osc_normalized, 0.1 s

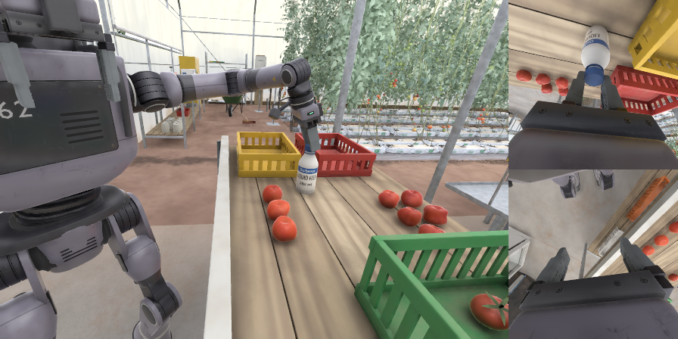R 278 17 310, 0 0 -100, 0 100 0, 94. L 430 535 157, 24 27 -93, -74 67 0, 32. Camera 700 -90 356, -56 72 -40, 78 63 4

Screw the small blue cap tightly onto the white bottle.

[0.000, 0.000, 0.000, 0.000, 0.000, 0.000, -1.00, -0.001, -0.002, -0.001, 0.012, 0.007, -0.212, 1.00]
